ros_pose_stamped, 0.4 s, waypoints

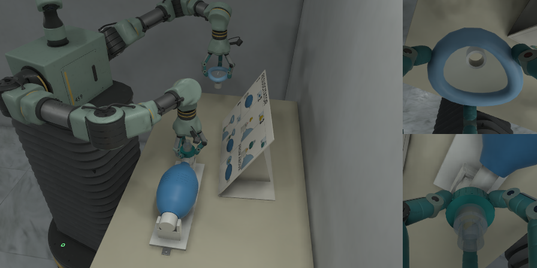R 483 41 106, 0 0 -100, -95 -32 0, 44, tips 0 -30 145, 25 16 146, -26 15 146. L 406 447 198, 1 0 -100, 98 -22 1, 92, tips 0 57 146, 45 -27 147, -45 -26 146. Base. Camera 918 -710 881, -35 69 -63, 89 46 1
right_pose: {position: {x: 0.4827, y: 0.0408, z: 0.1063}, orientation: {x: 0.812, y: -0.583, z: 0.000, w: 0.001}}
right_gripper: {position: 0.0439}
right_thumb: {thumb_x: 0.0000, thumb_y: -0.0295, thumb_z: 0.1454}
right_index: {index_x: 0.0254, index_y: 0.0159, index_z: 0.1459}
right_middle: {middle_x: -0.0262, middle_y: 0.0155, middle_z: 0.1459}
left_pose: {position: {x: 0.4055, y: 0.4468, z: 0.1985}, orientation: {x: 0.781, y: 0.624, z: 0.002, w: 0.004}}
left_gripper: {position: 0.0917}
left_thumb: {thumb_x: 0.0000, thumb_y: 0.0567, thumb_z: 0.1462}
left_index: {index_x: 0.0455, index_y: -0.0268, index_z: 0.1467}
left_middle: {middle_x: -0.0452, middle_y: -0.0259, middle_z: 0.1465}
base: {forward: 0.0000, left: 0.0000, turn_left: 0.000}

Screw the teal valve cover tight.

right_pose: {position: {x: 0.4819, y: 0.0406, z: 0.1060}, orientation: {x: 0.384, y: -0.923, z: -0.001, w: 0.001}}
right_gripper: {position: 0.0291}
right_thumb: {thumb_x: 0.0000, thumb_y: 0.0073, thumb_z: 0.1239}
right_index: {index_x: -0.0176, index_y: -0.0121, index_z: 0.1099}
right_middle: {middle_x: 0.0173, middle_y: -0.0102, middle_z: 0.1111}
left_pose: {position: {x: 0.4048, y: 0.4466, z: 0.2402}, orientation: {x: 0.781, y: 0.625, z: 0.001, w: 0.002}}
left_gripper: {position: 0.0769}
left_thumb: {thumb_x: 0.0000, thumb_y: 0.0117, thumb_z: 0.1344}
left_index: {index_x: -0.0026, index_y: 0.0040, index_z: 0.1256}
left_middle: {middle_x: 0.0040, middle_y: 0.0085, middle_z: 0.1204}
